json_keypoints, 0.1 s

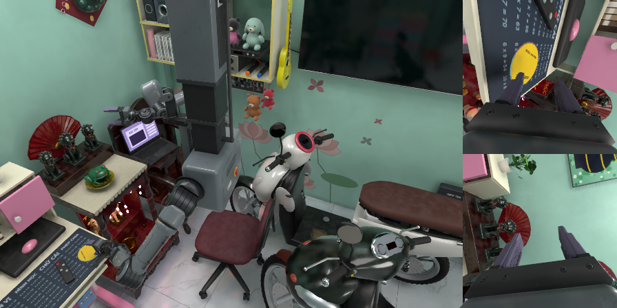R 670 -194 596, 96 28 0, 0 0 100, 70. L 611 274 71, 87 -14 -47, 47 -7 88, 60. Base. Camera -450 1018 1500, 26 -74 -62, -95 -31 -3
{"right": {"points": [554.6, -227.2, 595.5, 670.0, -194.0, 550.7, 669.9, -194.1, 640.7]}, "left": {"points": [506.3, 290.2, 127.5, 629.7, 271.2, 106.6, 592.3, 276.7, 35.6]}, "base": [0.0, 0.0, 0.000]}

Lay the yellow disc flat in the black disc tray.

{"right": {"points": [554.9, -227.2, 595.4, 670.3, -193.9, 550.6, 670.2, -194.0, 640.6]}, "left": {"points": [540.4, 284.7, 112.9, 663.8, 265.9, 91.7, 626.2, 271.4, 20.8]}, "base": [0.1, 0.0, 0.000]}
